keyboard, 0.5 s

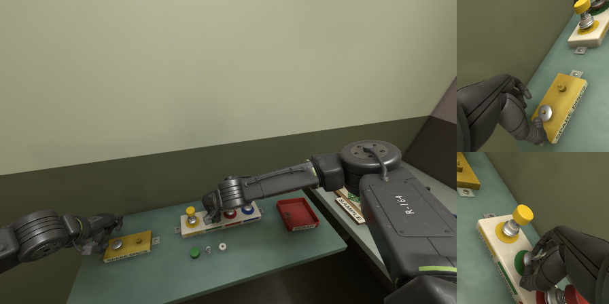R -56 516 380, 0 100 0, -61 0 79, 14, tips 14 20 91, 15 56 92, 5 37 60, -8 34 53, -18 33 48. L -330 498 287, 0 100 0, -14 0 -99, 23, tips 13 -14 90, 14 -64 92, 5 -37 62, -8 -34 55, -18 -33 50. Base. Camera 1315, 0 56 83, 100 0 0

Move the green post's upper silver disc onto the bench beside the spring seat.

R> r42 x14 middle 0 0 -3 ring 0 0 -3 little 0 1 -2
